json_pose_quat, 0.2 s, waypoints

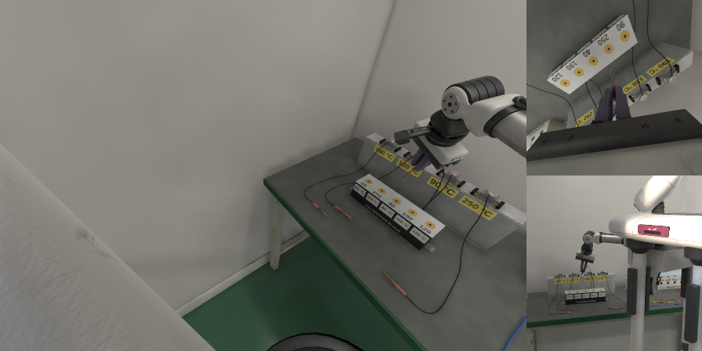R 836 -46 201, 35 1 -94, 64 72 25, 7. Base. Camera 238 46 578, 60 41 -69, 56 -83 0
{"arm": {"position": [0.836, -0.046, 0.201], "rotation": [0.165, 0.365, 0.914, 0.069], "gripper": 0.007}, "base": [0.000, 0.000, 0.000]}

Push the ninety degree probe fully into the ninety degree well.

{"arm": {"position": [0.845, -0.010, 0.193], "rotation": [0.210, 0.303, 0.929, 0.028], "gripper": 0.000}}
